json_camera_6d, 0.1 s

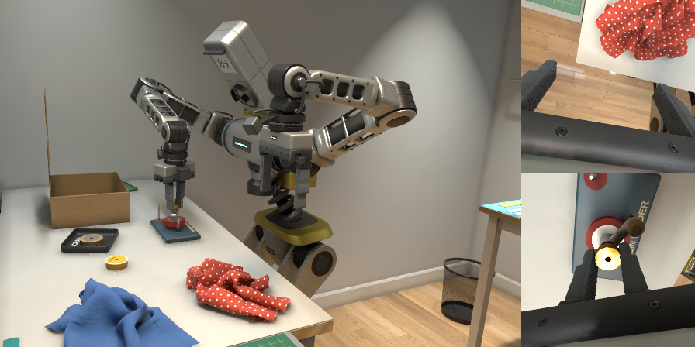R -246 88 1293, -5 97 23, 62 -15 77, 25. L 40 37 854, -5 97 23, -50 -22 84, 110. Base. Camera 477, 5 -97 -23
{"right": {"position": [-0.246, 0.088, 1.293], "rotation": [-0.783, -0.178, 0.596, 0.620, -0.150, 0.770], "gripper": 0.025}, "left": {"position": [0.040, 0.037, 0.854], "rotation": [-0.864, 0.073, -0.497, -0.500, -0.220, 0.837], "gripper": 0.110}, "base": [0.000, 0.000, 0.000]}

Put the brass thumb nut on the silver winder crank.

{"right": {"position": [-0.246, 0.088, 1.294], "rotation": [-0.384, -0.229, 0.894, 0.922, -0.045, 0.384], "gripper": 0.000}, "left": {"position": [0.040, 0.037, 0.854], "rotation": [-0.864, 0.073, -0.498, -0.500, -0.220, 0.837], "gripper": 0.110}, "base": [0.000, 0.000, 0.000]}
